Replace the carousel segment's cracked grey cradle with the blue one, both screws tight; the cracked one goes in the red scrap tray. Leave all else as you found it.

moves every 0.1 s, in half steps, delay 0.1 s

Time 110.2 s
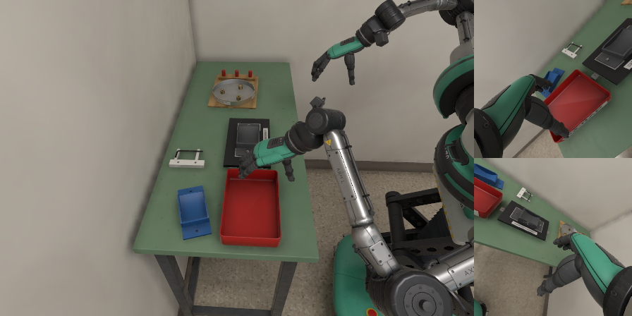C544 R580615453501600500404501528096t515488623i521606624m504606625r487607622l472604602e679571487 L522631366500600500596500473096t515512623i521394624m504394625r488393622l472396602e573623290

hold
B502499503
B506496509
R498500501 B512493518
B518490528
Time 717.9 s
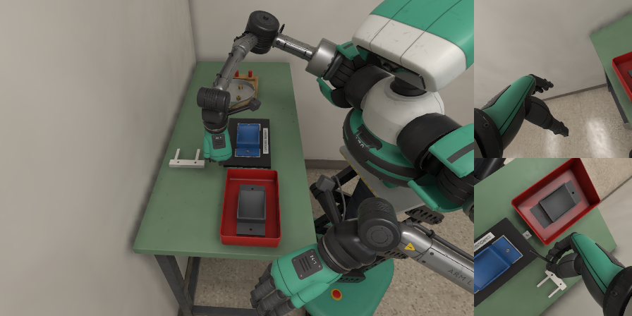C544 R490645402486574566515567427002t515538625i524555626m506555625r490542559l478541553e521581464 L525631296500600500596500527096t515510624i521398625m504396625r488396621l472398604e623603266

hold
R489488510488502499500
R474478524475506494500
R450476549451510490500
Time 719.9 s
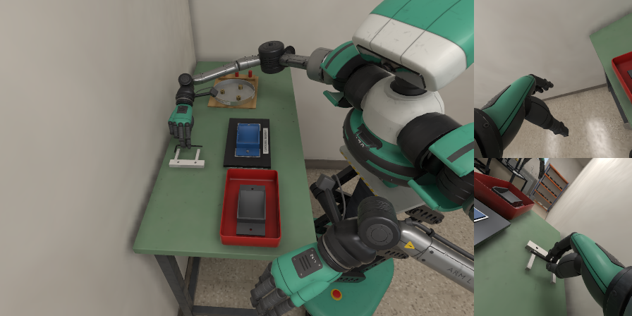C544 R458664429498591460495459409002t515538625i524555626m506555625r490542559l478541553e535615495 L525631297500600500596500527096t515510624i521398625m504396625r488396621l472398604e623603266

hold
hold
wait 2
R499498498
hold
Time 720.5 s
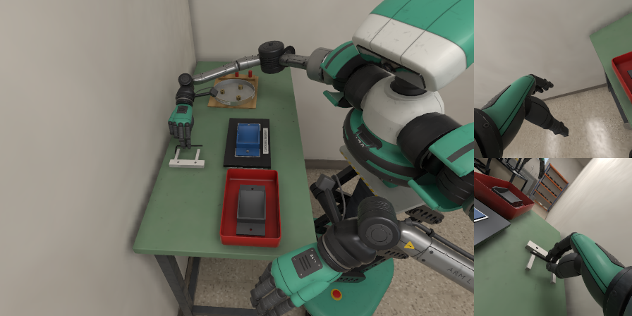C544 R458664429498591460495460409002t515538625i524554626m506556626r490542559l478541553e535615495 L525631297500600500596500527096t515510624i521398625m504396625r488396621l472398604e623603266

hold
hold
R500504500t500506498i499497499m500497498
R500510500t500505498i499498499
R501516502r500499501l501499501
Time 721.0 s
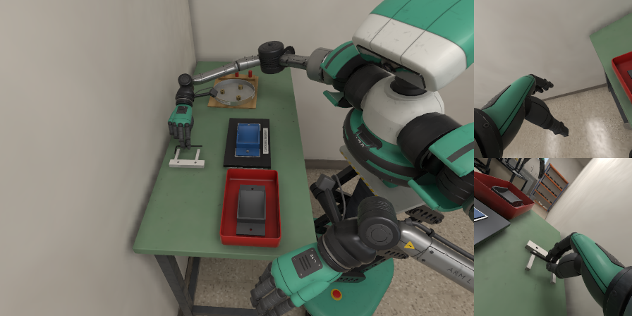C544 R458664429498591460495460409002t515538625i524554626m506555626r490542559l478541553e535615494 L525631297500600500596500527096t515510624i521398625m504396625r488396621l472398604e623603266

R499520503m500498499
R499522503t501504499m500499500r500499502l500499502e500518496
R501520502500502500500l500500501e502516499
R501516502l500500501
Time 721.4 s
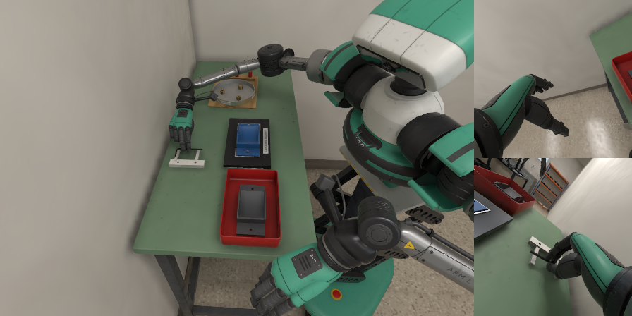C544 R458669429498591460495459409002t514538624i523555626m506556626r490541561l479540555e534618494 L525631297500600500596500527096t515510624i521398625m504396625r488396621l472398604e623603266

R501508502m500498499
R500504500
Rr500500501
Ri500499499
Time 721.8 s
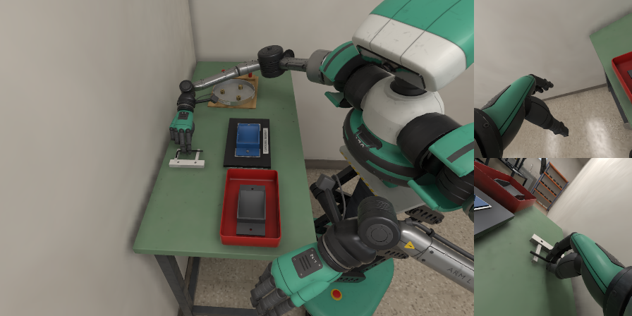C544 R458671430498591460495459409002t515538625i523554626m507556626r490541561l479540555e535619494 L525631297500600500596500527096t515510624i521398625m504396625r488396621l472398604e623603266

Rl500500501
Rt500503499
Rt500501500i500499500m500499500l501500500
Rt500499500i500500501m500501500l500500499
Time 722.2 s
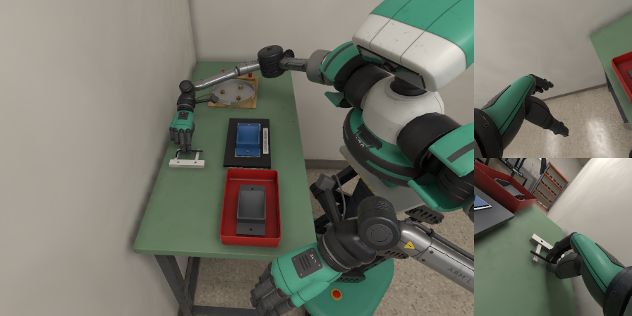C544 R458671430498591460495460409003t515538624i524555625m507556626r490541562l478540556e535619493 L525631297500600500596500527096t515510624i521398625m504396625r488396621l472398604e623603266

Rt500498500i500501500m500502500
Rt500497500i499502500m500502500
Rt500497500i500503500m500503500
Rt500493500i500506500m500506500l500500501
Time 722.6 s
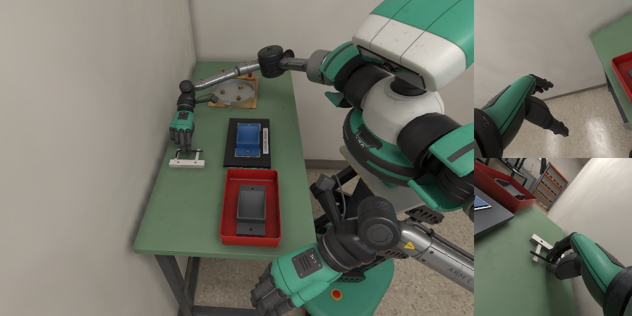C544 R458671430498591460495460409005t515537624i523557626m507558626r490541562l478540555e535619493 L525631297500600500596500527096t515510624i521398625m504396625r488396621l472398604e623603266

Rt500492500i500506500r500500502l500500502
Rt500491501l501499503
Rt500492501i500502500
Rr500500502l500500502
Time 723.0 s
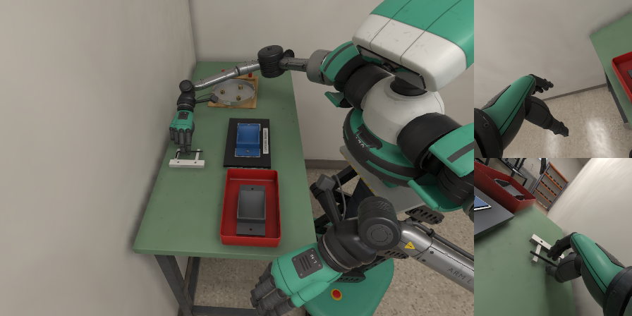C544 R458670430497591460495459409016t515532624i523563626m507563626r490541564l479539558e535619493 L525631297500600500596500527096t515510624i521398625m504396625r488396621l472398604e623603266

Rt501493501
Rl500500501
Rr500499501
hold
R501500502t500493502
R501482502
R501460502
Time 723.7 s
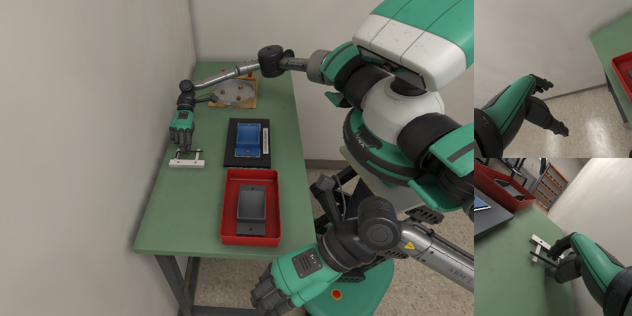C544 R458670430498591460495460409019t515529624i524563626m507563626r490540566l479539559e535619494 L525631297500600500596500527096t515510624i521398625m504396625r488396621l472398604e623603266

R502434499t500501500
R502418499t500505499
R502412499t500506499
R502416499e501468506
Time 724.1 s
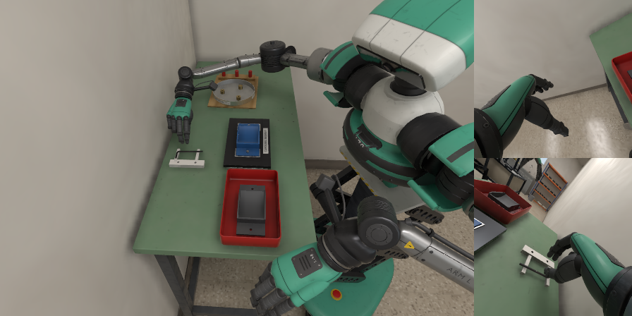C544 R458653430497591460494460409019t515529625i524563626m507563626r490540566l479539559e536614496 L525631297500600500596500527096t515510624i521398625m504396625r488396621l472398604e623603266

R501436502e499476503
R501460502e498488501
R500482500
hold
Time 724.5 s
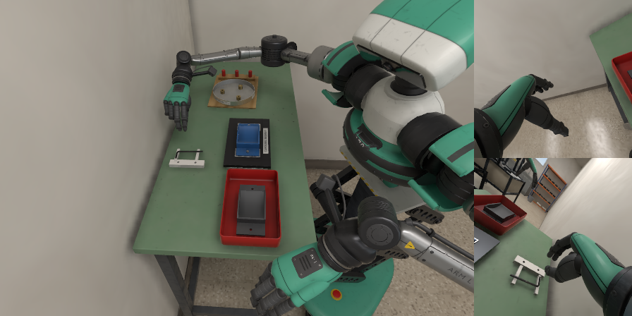C544 R458643430497591460494460409018t515530625i524563626m507563626r490540566l479539559e536610497 L525631297500600500596500527096t515510624i521398625m504396625r488396621l472398604e623603266

hold
hold
R502500499
hold
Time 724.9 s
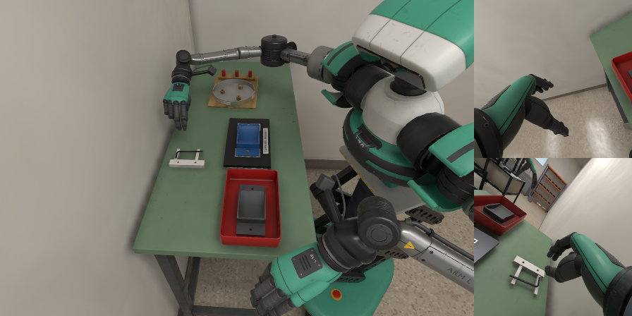C544 R458643430497591460494460409018t515530625i524563626m507563626r490540566l479539559e536610497 L525631297500600500596500527096t515510624i521398625m504396625r488396621l472398604e623603266

hold
hold
hold
hold
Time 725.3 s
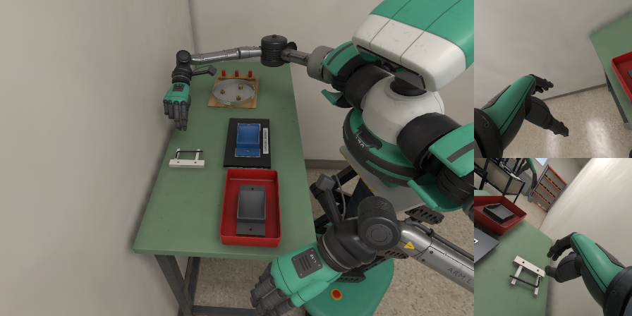C544 R458643430497591460494460409018t515530625i524563626m507563626r490540566l479539559e536610497 L525631297500600500596500527096t515510624i521398625m504396625r488396621l472398604e623603266

done
